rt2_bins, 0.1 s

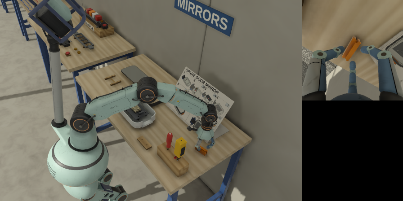R 481 -399 49, 0 0 -100, 99 15 0, 47, tips 0 -32 147, 27 16 146, -27 16 147. Base. Camera -384 -990 1241, 48 59 -65, 79 -61 2

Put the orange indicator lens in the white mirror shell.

0 128 128 125 128 128 128 170 128 128 128 128 128 128 128 128 128 128 128 128
